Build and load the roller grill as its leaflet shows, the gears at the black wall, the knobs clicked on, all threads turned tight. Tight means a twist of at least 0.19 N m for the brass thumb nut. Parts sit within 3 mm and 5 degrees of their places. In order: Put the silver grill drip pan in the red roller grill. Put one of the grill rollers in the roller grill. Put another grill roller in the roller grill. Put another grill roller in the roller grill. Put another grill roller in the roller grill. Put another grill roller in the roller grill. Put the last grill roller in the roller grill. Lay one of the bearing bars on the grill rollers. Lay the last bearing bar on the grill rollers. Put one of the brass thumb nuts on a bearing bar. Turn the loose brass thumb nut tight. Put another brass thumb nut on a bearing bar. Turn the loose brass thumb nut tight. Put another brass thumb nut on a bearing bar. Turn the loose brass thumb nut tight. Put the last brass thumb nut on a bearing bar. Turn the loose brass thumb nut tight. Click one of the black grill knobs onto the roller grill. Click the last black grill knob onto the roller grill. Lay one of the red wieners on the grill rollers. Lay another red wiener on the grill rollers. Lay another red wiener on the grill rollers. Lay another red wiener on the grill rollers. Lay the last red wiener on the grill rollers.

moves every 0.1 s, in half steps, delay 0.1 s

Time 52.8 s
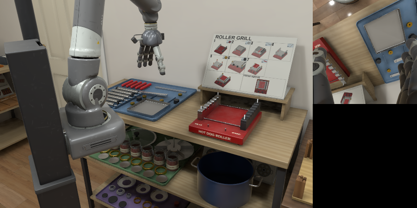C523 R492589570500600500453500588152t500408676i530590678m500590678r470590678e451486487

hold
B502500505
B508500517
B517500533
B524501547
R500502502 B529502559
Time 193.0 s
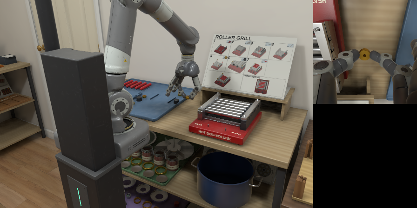C523 R535625561500600501419499558020t500477675i530598675m500520677r470602674e474505503

R553492411498486498500
R542496430498494500500
R530498451498498500500
R517500472
hold
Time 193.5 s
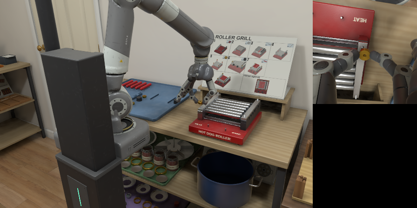C523 R546623541500600500413500550020t500477675i530598675m500520677r470602674e472504498

hold
hold
R500506500
R500514498500500498500
R500516498
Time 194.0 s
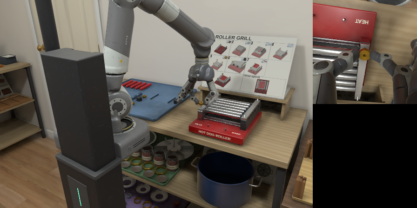C523 R546624540500600499413500550020t500477675i530598675m500520677r470602674e473504498

R500514498
hold
R500502500
hold
hold
R500500502500516500500t500512496i500499500m500483493r500506496
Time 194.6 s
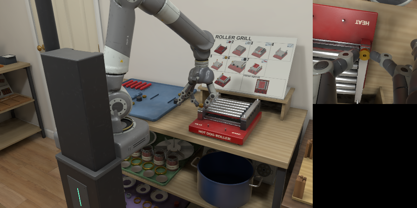C523 R546627540501600499413501550020t500477675i530598675m500520677r470602674e474505498

R501502504500536502500m500482493
R501502504500562502500i500499500
R501500504500584500500t500513496i500498501m500482493
R501500504500594498500i500497501
R502500502500596498500
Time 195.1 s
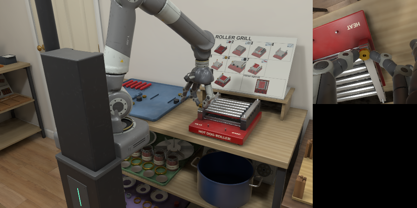C523 R546627540500600499459501591019t500476676i530596676m500519677r470603674e474505499

R502500502502596500500
R502500502502596500500
R502500502500596500500t500512496m500484494
R502502502500596500500
R502500502500594500500t500511496m500485494
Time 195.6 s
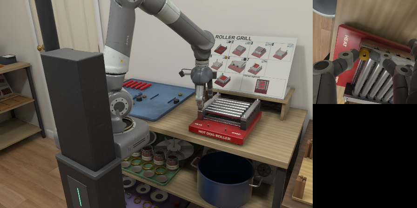C523 R546627540500600500540500592019t500476676i530594677m500519677r470603673e474505499

R502500500500594500500
R504502499500596498500m500485495
R502500500500596498500
R502500500500594500500
R502502500500594500500
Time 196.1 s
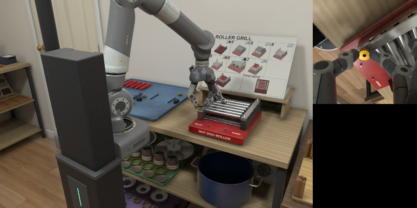C523 R547627540500600499597500524020t500476676i530594677m500519677r470603673e474505500

R502500498500594500500
R502500498500596500500t500510497m500487495
R500502498500596498500
R500500498500594498500
R500500498500594500500m500488496
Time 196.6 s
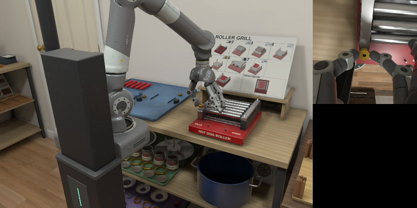C523 R547627540500600499578499438020t500476676i530594677m500519677r470603673e473505501

R500502498500596500500
R500500500500596500500
R498500500500594498500
R498502500500594498500t500509497
R498500498500594500500t500508497m500488496
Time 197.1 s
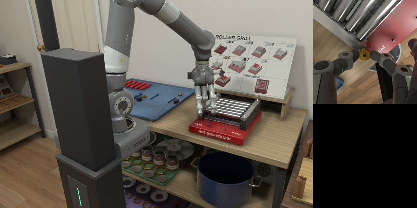C523 R547627540500600499499499400020t500477676i530594677m500520678r470603673e473505501

R498500500500596500500
R498502500500596500500m500489496
R498500500500594500500
R498500502500594500500
R498500502500584498500t500509497m500488495
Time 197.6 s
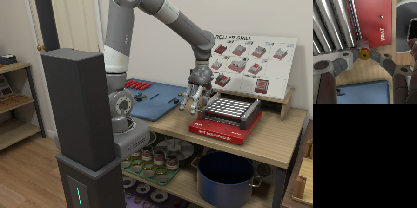C523 R546627540500600500420499440020t500477676i530594677m500520678r470603673e472505502

R498500502500546498500m500487495
R498500502500512500500t500510497m500486495
Rt500511496m500485494
hold
Rt500507498m500490497r500503498
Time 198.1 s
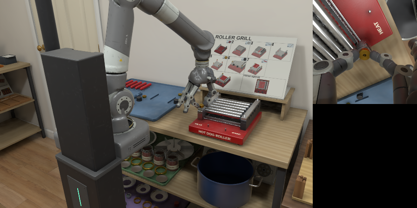C523 R546627540500600499406500466020t500477676i530594677m500519677r470603673e472505502

R500500502500496500500t500502500m500498500r500501499
R500500500500492500500t500499500m500501500r500501500
R500500500500480500500t500497500m500502500
R500502500500464500500t500497500m500503500
R500500500500436500500
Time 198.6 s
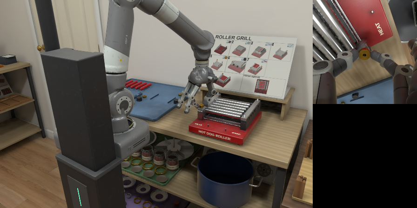C523 R546627540500600499410500456024t500475676i530594677m500522678r470602674e472505502

R502500500500414500500i500510495m500503500r500508495
R502500500500406500500t500499500i500519489r500513491
R502500500500404502500i500522487m500502500r500515489
R500500500500404502500i500519487r500511492
R500500500502404500500i500513490r500507494
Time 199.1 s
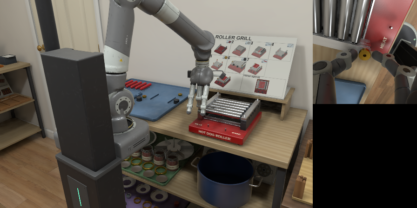C523 R547627540500600499472499404029t500473676i530613666m500525678r470614666e473505502

R500498500502404500500i500508493r500505496
R502498500500406500500i500505496r500507494
R502500500500406500500
R500502500500406500500
R500500500500406500500
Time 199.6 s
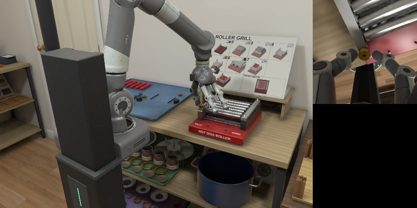C523 R547627540500600500559500419029t500473676i530624657m500525678r470624658e473505501

R500500500500404500500
R502500500500404500500
R500500502500406500500
R500500502498406500500
R500500500498406500500
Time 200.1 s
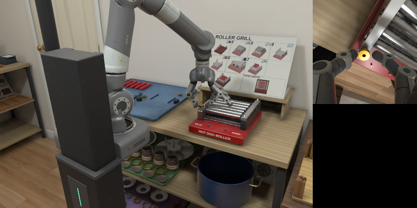C523 R547627540500600500600500507029t500473676i530624657m500525678r470624657e473505501

R500498500500406502500
R500498500500404502500e506500491
R498500500500404500500
R500500500500406500500
R498500502500406500500
